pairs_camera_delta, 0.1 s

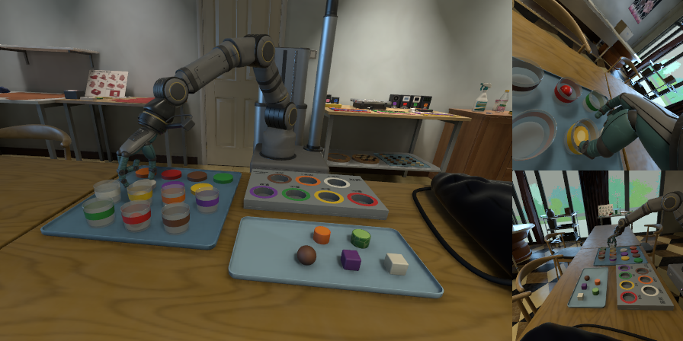R -267 19 555, -5 93 36, -64 25 -73, 29, tips 12 11 104, 14 69 105, 6 36 61. Base. Camera 299, 4 -93 -36

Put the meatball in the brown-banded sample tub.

position x=+38 y=-5 z=-20 rotation rx=+0.2 ry=-3.8 rz=-1.5 grip=-4 thumb thumb_x=+0 thumb_y=+2 thumb_z=+0 index index_x=-1 index_y=-2 index_z=+1 middle middle_x=+0 middle_y=+0 middle_z=+1 | base forward=+0 left=+0 turn_left=+0.0
